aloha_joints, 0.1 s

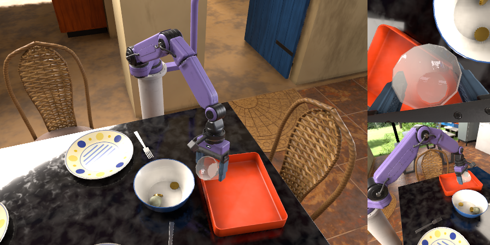R joints 27 -44 52 73 -13 44 -97, 628 60 133, 23 -10 -97, -83 -55 -14, 77. Camera 1215 -226 918, -71 23 -66, 31 95 0
[0.474, -0.775, 0.914, 1.276, -0.235, 0.774, -1.687, 0.82]

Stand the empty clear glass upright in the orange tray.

[0.425, -0.802, 0.946, 1.276, -0.479, 0.767, -1.480, 0.71]
